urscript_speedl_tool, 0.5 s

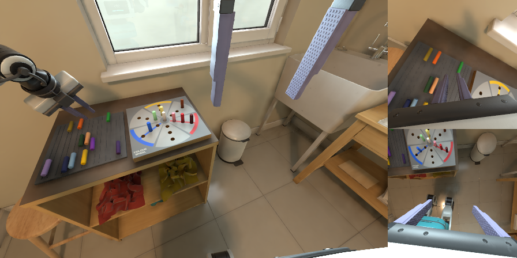R 105 127 210, 0 100 0, 99 0 15, 128. L -414 348 433, -7 89 45, 58 -34 75, 24. Base. Camera 451, 0 71 70, 100 0 0

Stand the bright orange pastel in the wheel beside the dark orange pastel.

speedl(in_tool([0.000, 0.000, 0.000, 0.00, 0.00, 0.00]), a=5) # right
rq_move(0) # right
speedl(in_tool([0.110, -0.100, 0.088, -0.01, 0.62, 1.14]), a=5) # left
rq_move(206) # left
set_base([0.000, 0.000, 0.000])
